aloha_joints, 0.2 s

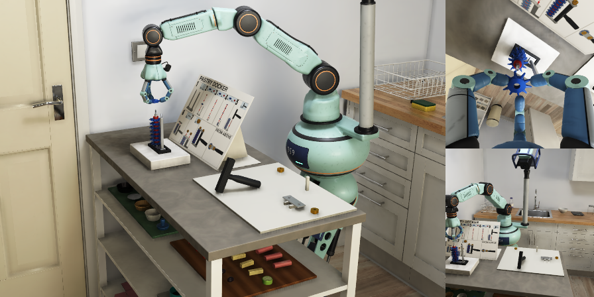R joints 19 43 56 2 76 -109, 602 -205 1081, 0 0 -100, 1 100 0, 40, tips 0 -29 132, 24 14 132, -24 14 132. Torso joints 308. Base. Camera 1498 1942 1717, -46 -82 -33, -88 48 1
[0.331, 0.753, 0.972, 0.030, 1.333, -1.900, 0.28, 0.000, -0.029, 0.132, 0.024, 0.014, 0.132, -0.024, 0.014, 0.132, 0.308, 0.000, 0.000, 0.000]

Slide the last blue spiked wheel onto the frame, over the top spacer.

[0.338, 0.748, 1.047, 0.031, 1.262, -1.909, 0.18, 0.000, -0.023, 0.129, 0.016, 0.009, 0.128, -0.017, 0.009, 0.128, 0.308, 0.000, 0.000, 0.000]
